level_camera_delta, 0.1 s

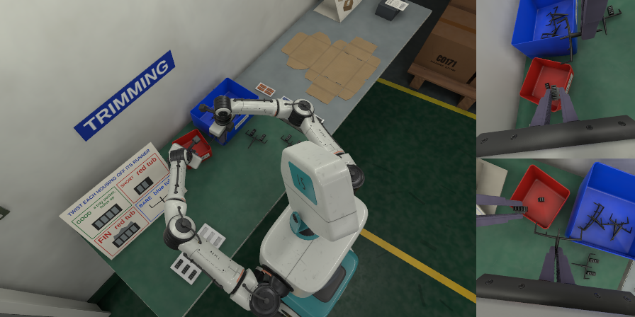R -117 1194 738, -8 99 7, 52 -2 85, 6. L -252 1232 686, 2 85 53, 85 27 -45, 19. Base. Camera 2141, -4 88 47, 100 4 0

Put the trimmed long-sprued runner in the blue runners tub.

R498499547501520503494 L494512540512490506481 B500500500
